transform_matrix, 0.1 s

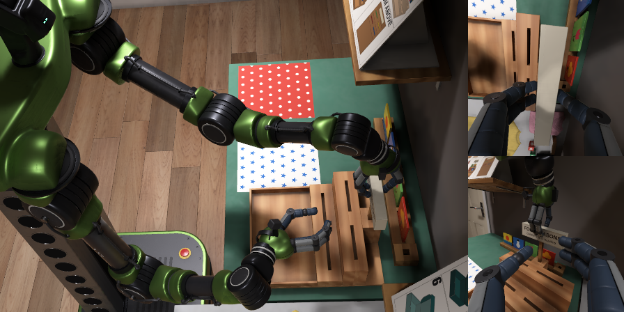R 620 -186 262, 87 49 -2, 48 -85 20, 40, tips 0 -29 145, 12 28 147, -12 28 147. L 767 -89 237, 3 0 -100, 100 0 3, 25, tips 0 22 145, 12 -20 146, -12 -20 146. Base. Camera 537 -835 1433, -8 58 -81, 100 1 -9
right matrix: -0.078 0.480 0.874 0.620 0.186 -0.854 0.485 -0.186 0.980 0.200 -0.022 0.262; gripper: 0.040; thumb: 0.000 -0.029 0.145; index: 0.012 0.028 0.147; middle: -0.012 0.028 0.147
left matrix: 0.003 1.000 0.029 0.767 1.000 -0.003 0.001 -0.089 0.001 0.029 -1.000 0.237; gripper: 0.025; thumb: 0.000 0.022 0.145; index: 0.012 -0.020 0.146; middle: -0.012 -0.020 0.146
base: 0.000 0.000 0.000

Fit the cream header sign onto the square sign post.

right matrix: -0.408 0.511 0.757 0.616 0.374 -0.663 0.649 -0.172 0.833 0.548 0.079 0.255
left matrix: 0.004 1.000 0.030 0.751 1.000 -0.004 0.000 -0.089 0.000 0.030 -1.000 0.267; gripper: 0.032; thumb: 0.000 0.027 0.145; index: 0.012 -0.026 0.146; middle: -0.012 -0.026 0.146
